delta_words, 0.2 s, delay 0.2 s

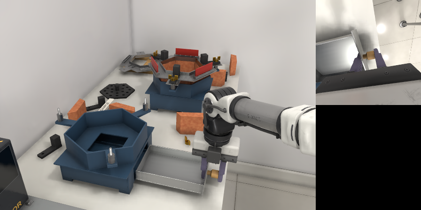R 143 555 589, -1 100 0, 96 1 -29, 33. Base. Camera 1369, 0 50 87, 100 0 0

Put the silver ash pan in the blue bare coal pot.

R left 10 up 2 away 3 tipleft 1 close 32
